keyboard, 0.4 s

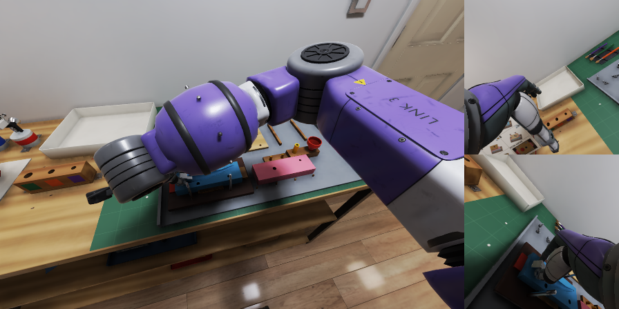R -132 363 248, 18 98 9, -24 -5 97, 5, tips 14 33 124, 16 61 125, 6 45 63, -10 43 56. L -434 100 203, 0 100 0, 24 0 -97, 96, tips 15 12 123, 21 -106 124, 4 -106 125, -13 -107 122. Base. Head -14 48. Camera 428, 0 74 67, 100 0 0

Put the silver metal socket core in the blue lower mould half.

R> z5 thumb -1 -6 1 index -1 7 1
